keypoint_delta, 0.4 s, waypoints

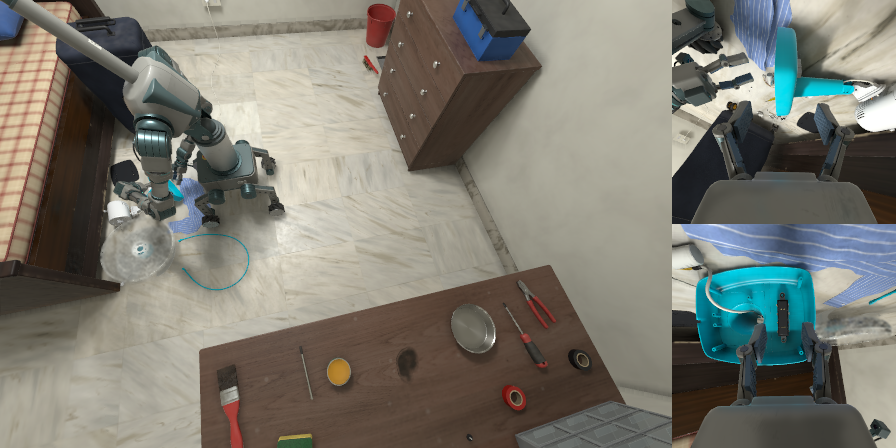R -963 1494 887, -48 74 -48, 68 -4 -73, 45. L -1020 1373 741, -5 88 48, -69 31 -66, 79. Base. Camera 1640, 7 92 37, 100 -7 0

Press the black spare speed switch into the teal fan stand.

done
